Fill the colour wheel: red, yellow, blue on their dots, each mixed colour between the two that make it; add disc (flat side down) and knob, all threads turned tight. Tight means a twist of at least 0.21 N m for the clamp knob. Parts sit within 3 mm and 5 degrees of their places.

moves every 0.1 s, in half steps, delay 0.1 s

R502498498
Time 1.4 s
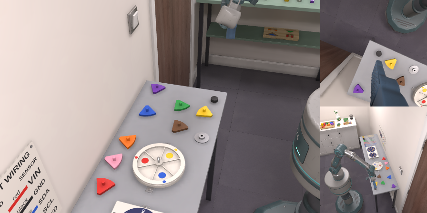C541 R563661526501600499482499402090e614543466

E507510
E524536
R502496498 E547570
E567599
E575611
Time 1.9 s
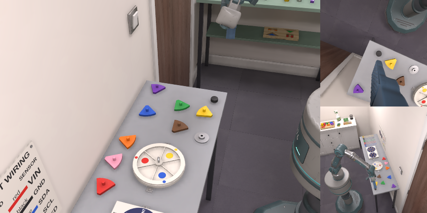C541 R563661526501600499482499402090e614543466

E569601
E548571
hold
hold
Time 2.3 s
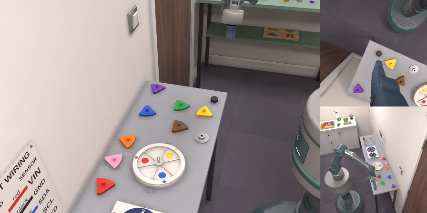C541 R563661526501600499482499402090e614543466

hold
hold
hold
hold
R492498487
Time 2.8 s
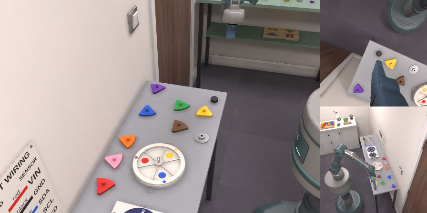C541 R563661526501600499482499402090e614543466

R479498473498502502494
R455498451499506504500
R437500432497508507488
R418500415496508509500
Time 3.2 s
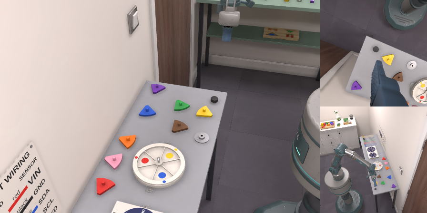C541 R556661520499600499480498402086e613543464

R409500403494510511494
R405500399494510512500
R403500399495510512494
R402500400495510512500
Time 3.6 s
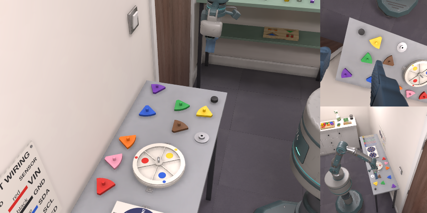C541 R538662502493600496474494404068e608543459

R402500399495510512494
R403500398493510513500
R401500400494510513494
R403500400494510513500
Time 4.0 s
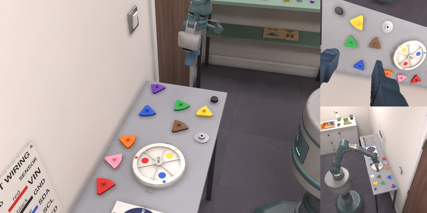C541 R518662482486599494467490406056e601545453

R403500400497510514494
R404500400496512512500
R402500400497512512494
R401500402495510513500
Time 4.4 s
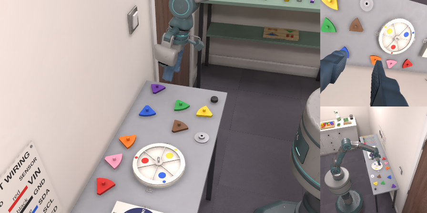C541 R499663463478597494461485409044e592548446

R402500403495510513494
R404498403497510513500
R403500402498510513494
R402500401499510514500
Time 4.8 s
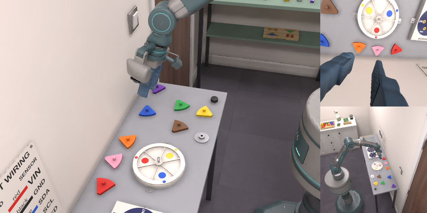C541 R479664444471595494456481412032e582554439

R402500404497510515494
R403498402497510514500
R403500405497510514496
R412500412499510513500
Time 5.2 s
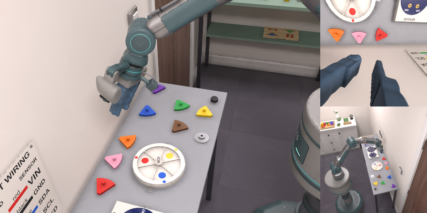C541 R456664422462592496451476416020e569566428

R424500424500508510500
R444496444499506508500
R464496467
R485496487499502506500
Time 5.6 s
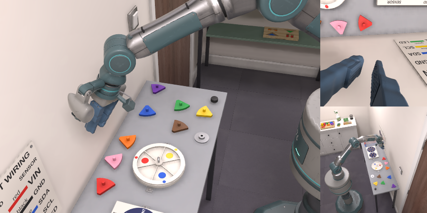C541 R445665410458591498448474419020e563574422

hold
hold
hold
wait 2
R505496503
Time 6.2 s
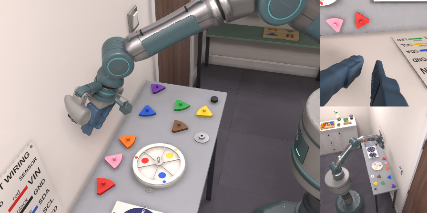C541 R443665409456590498448473419020e562575421

hold
R504494505
hold
hold
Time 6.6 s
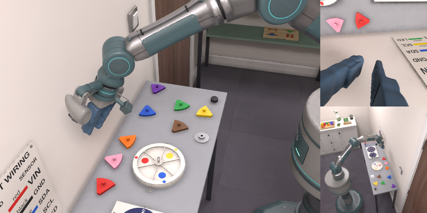C541 R443664409456590498448473419020e562575421

hold
R504500502
R504506502e494516499
R504516502e494528499
R503528500e494542499
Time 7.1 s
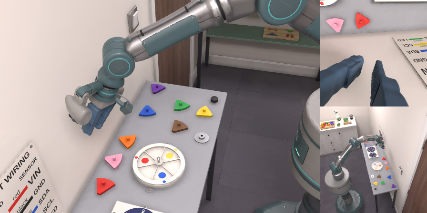C541 R443666409456590498448473419020e562575421

R503538500e493550501
R504546502e493554501
R503556503e491558502
R503550503e493556501
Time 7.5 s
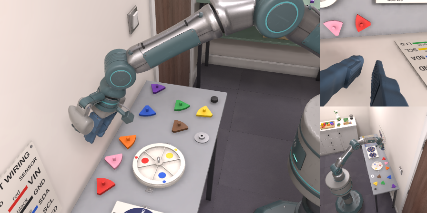C541 R444676409456590498448473419020e562585421

R501544502e493554501
R503538500e496552501
R504542502e494554499
R504544502e496556501
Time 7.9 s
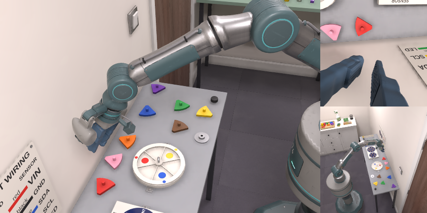C541 R444686409456590498448473419020e562595421

R503544503e494556502
R501544502e493556501
R501544502e493554501
R503540500e494552499
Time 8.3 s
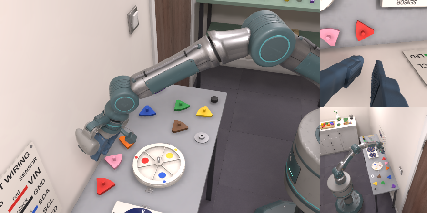C541 R443695409456590498448473419020e562604421

R504544502e496552501
R504544502e496554501
R503546503e493556501
R501542502e496554501
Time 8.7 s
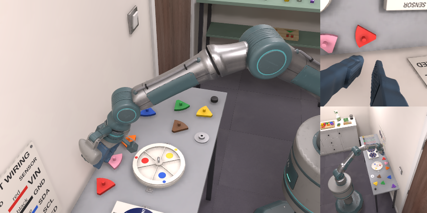C541 R443705409456590498448473419020e562614421

R503540500e496552501
R503540500e496552501
R503540500e496552501
R501536502e496552501
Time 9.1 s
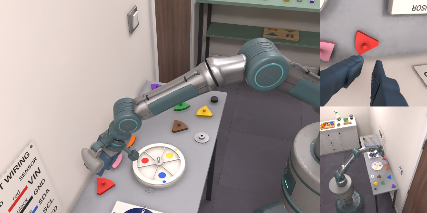C541 R443712409456590498448473419020e562621421

R503528503e498546501
R504516502e498532501
hold
hold
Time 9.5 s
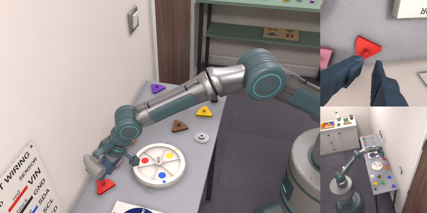C541 R444718409456590498448473419020e562628421

hold
hold
hold
R497504505
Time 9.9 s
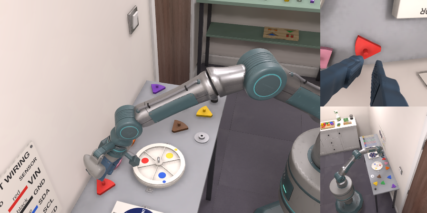C541 R444718409456590498448473419020e562628421

R490512510
R483528517
R480536516
R486540511
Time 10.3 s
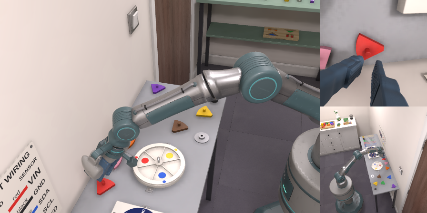C541 R440723412456590498448473419020e559633422

R494534505498500501500
R501528502
R501522502
R503512500
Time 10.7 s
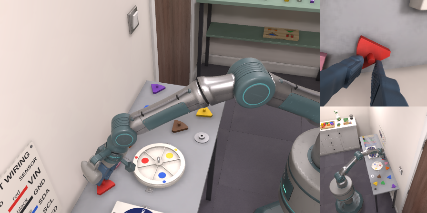C541 R439730412456590497448472419020e557636422

hold
hold
R503502500500500500481
hold
hold
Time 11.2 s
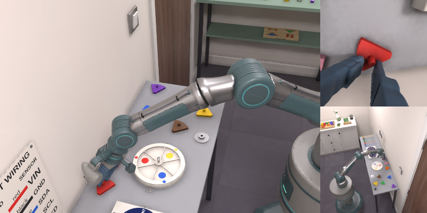C541 R439730412456590498448473419015e557637422

hold
hold
R503490500
R503474500
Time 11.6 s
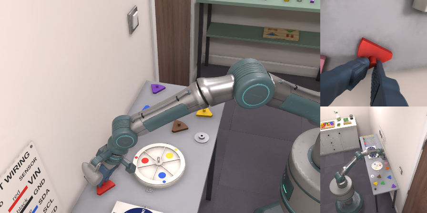C541 R439730412456590498448473419010e557636422

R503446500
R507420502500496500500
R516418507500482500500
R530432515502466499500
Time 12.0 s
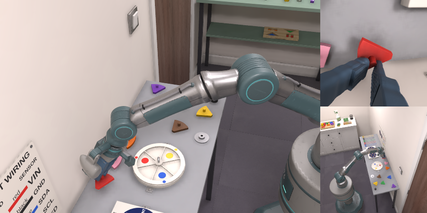C541 R440719412456590497450473418010e559633422

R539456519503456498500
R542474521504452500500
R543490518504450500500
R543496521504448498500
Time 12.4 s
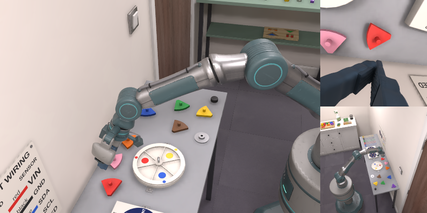C541 R448711416459590485481475405000e566623428

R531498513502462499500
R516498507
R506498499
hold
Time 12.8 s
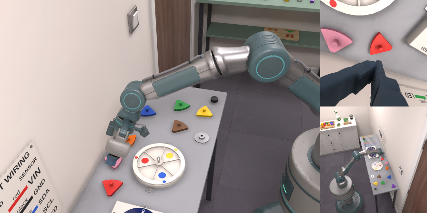C541 R452711418463590479497476403000e567622431

R502496500500502500510
R500498498500508498506
R497498494497516496508
R494498489497530494500
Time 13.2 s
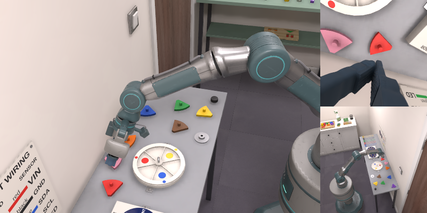C541 R451711417463591480493476403008e567622431

R491498485494542491503
R489502482493548489500
R487508481490550491505
R487518480490552491500
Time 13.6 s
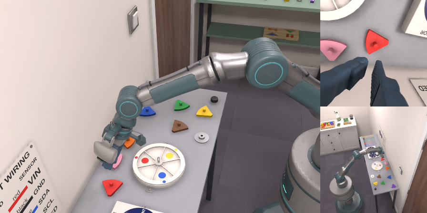C541 R449712414464592487465473410017e565624427

R488528482491550491500
R491532487494534495500
R498530494496518498500
R503516500
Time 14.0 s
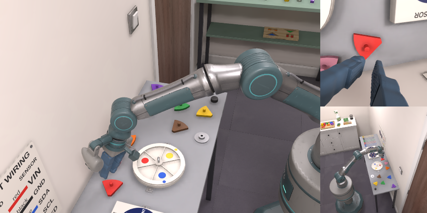C541 R447718411466594492440472426018e561630424

hold
hold
hold
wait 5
R501504501
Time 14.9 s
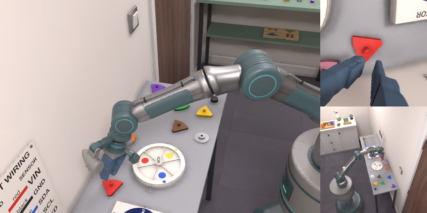C541 R447720411465593492439471427018e561630423

R501512501
R501524501
R503532503
R503534503
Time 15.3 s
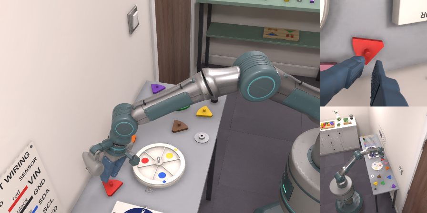C541 R447724411465593492439471427018e559632423

R503532503
R501522501
R501516501
R501506501
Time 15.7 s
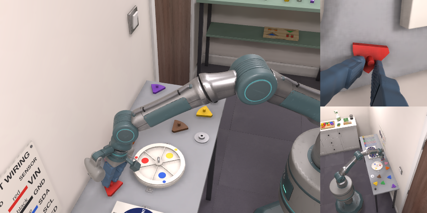C541 R446730411465594492439471427018e558634423

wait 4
R503500500
hold
hold
R503500500500500500483
hold
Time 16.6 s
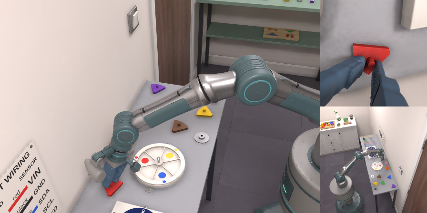C541 R447730411465594492439471426017e558634423

hold
hold
R501500501
hold
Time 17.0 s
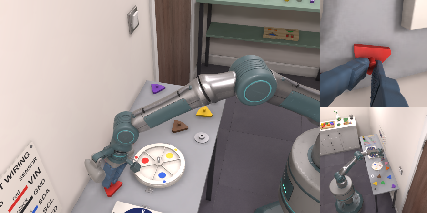C541 R447730411466594492439471426010e558634423

R501492501
R501480501
R503456500
R504428502500498500500
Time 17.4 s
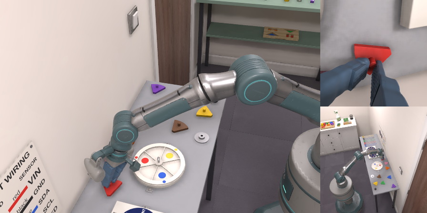C541 R446727411466594492439471426010e559633423

R513416507501488501500
R526424516503470500500
R537444523503456500500
R542468528504448499500
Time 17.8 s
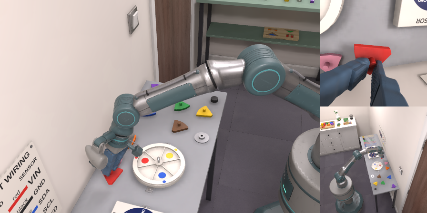C541 R450713413467593488453472416010e564625426

R543486529506446501500
R545496528505446502500
R545496529505444502500
R547498530504444501500
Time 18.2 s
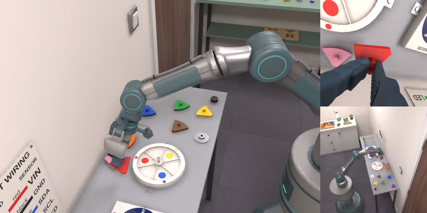C541 R459712419471594479488475404010e568620431

R547498529504442501500
R549498531506440501500
R550500532506438504500
R551502532504438504500
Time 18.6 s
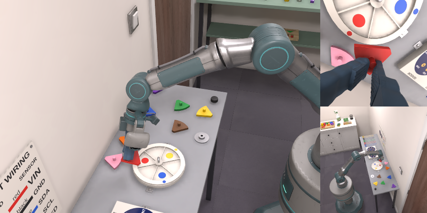C541 R467712424479594473523478405010e570618435

R549518530503442503500
R543538528503448503500
R531548519502462501500
R517544510502480501500
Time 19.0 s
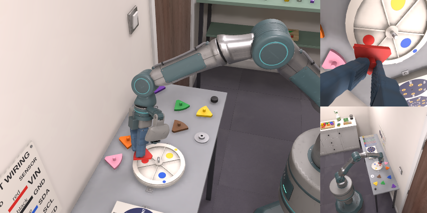C541 R476717430487594468558481421010e572617439

R506528502
hold
hold
hold
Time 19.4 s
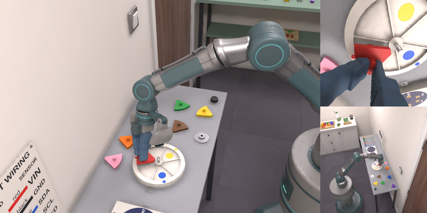C541 R477722430489594468561481423010e570619440

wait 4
R500502503498500499500
R500508507
R500514507
R500512503
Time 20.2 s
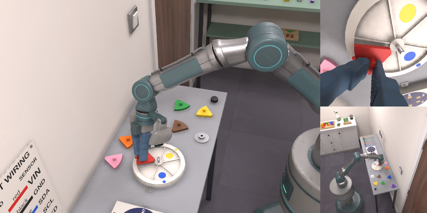C541 R477724431490594467561480424010e569620441

R506506499
R510500497
R508498499500500497500
R506498499499500494500
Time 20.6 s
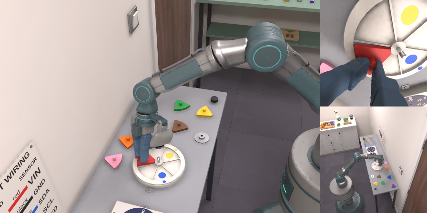C541 R477725431489594467561481424010e569620441

R503502500497500490500
R503504500497500490500
R503506500496500488500
R502506501496500488500
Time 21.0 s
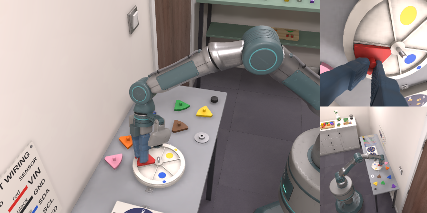C541 R477726431495594466560476424010e567623441

R502504501497500491500
R502502501497500493500
hold
hold
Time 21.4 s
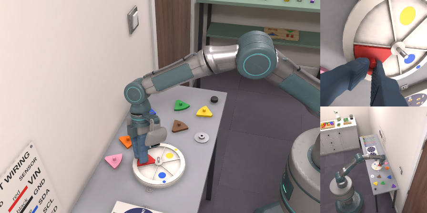C541 R477727431501593464559470425010e563627442

hold
R501498498499500502510
R501498498499500502508
hold
R503498499500500500500
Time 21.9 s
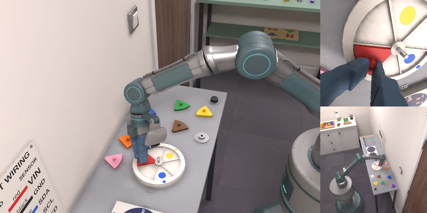C541 R477727431501593464559470425018e563627442

hold
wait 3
R503486499
R503470499
R508440503500502500500
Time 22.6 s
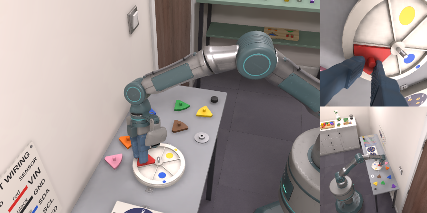C541 R477725431501593464559470425018e564626442

R518424512500508500500
R541430540500520500500
R564454570500532500500
R579478591500542500500
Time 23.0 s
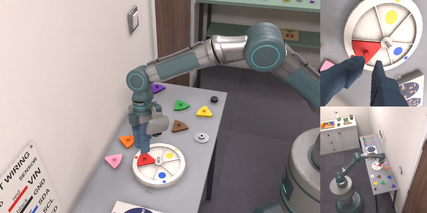C541 R480714434498593464554471421018e570619443

R584490599500546500500
R586498601500546500500
R587498601500546500500
R586498600500546500500
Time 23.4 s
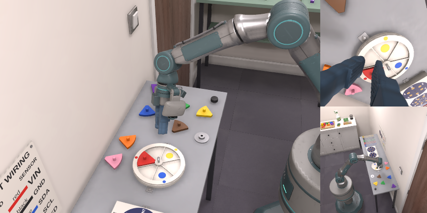C541 R499711456486593466524470408018e590604451

R586498600502546498500
R586500600502546498500
R588500600502546498500
R586498602502546500500
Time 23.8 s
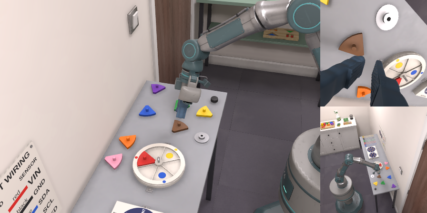C541 R516712476476593473493470405018e603598455

R585500598502544500500
R572516584501538498500
R557536565501530497500
R531542537501518497500
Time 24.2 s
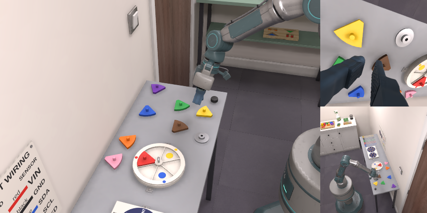C541 R530713493469593480469470410018e610596458

R513534514
R503518501
hold
R502498499503500501500
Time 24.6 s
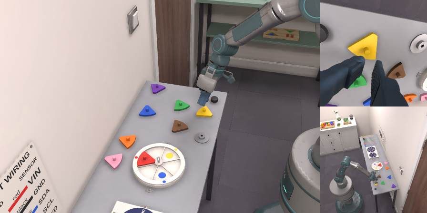C541 R534720498469593482461471413018e609597461

hold
hold
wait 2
R501496497
R500496496
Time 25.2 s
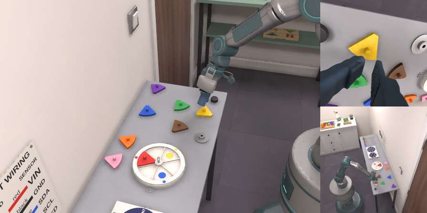C541 R534720498469593483461471412018e610597461

hold
hold
hold
R502504499
R502512499
